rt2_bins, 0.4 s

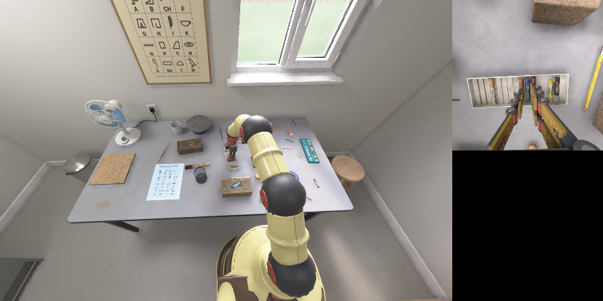R 706 115 35, 0 1 -100, -98 -18 0, 15. Base. Head -3 53. Camera 55 190 992, 60 -3 -80, -5 -100 0

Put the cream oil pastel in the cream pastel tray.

0 90 100 155 128 128 92 197 128 128 128 128 128
